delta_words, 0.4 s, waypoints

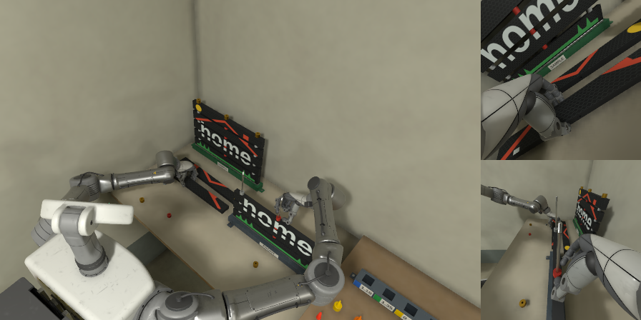R 200 1060 834, -45 86 -23, -47 0 88, 15, tips 16 29 122, 18 73 124, 7 47 80, -11 43 71. L -204 1252 1189, 0 100 0, -66 0 -75, 40, tips 14 -21 134, 25 -77 136, 7 -78 135, -11 -78 131. Base. Camera 1270, 3 68 74, 100 -4 0

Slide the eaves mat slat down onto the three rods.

R right 86 up 81 near 18 close 1t500500500i500499500m500500500r500500500 L up 1 tipaway 0 close 15t500463488i498520495m500512497r500506499 B500500500
